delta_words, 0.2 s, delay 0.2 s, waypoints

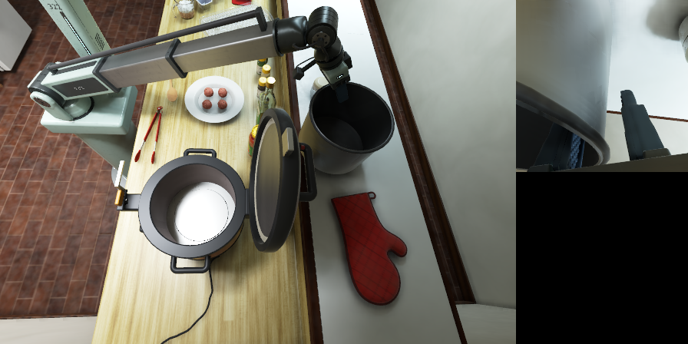R 287 532 495, 52 85 -4, -23 19 95, 37. Camera 680, 7 92 39, 100 -8 0

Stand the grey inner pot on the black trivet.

R left 2 up 3 tipnear 1 open 20
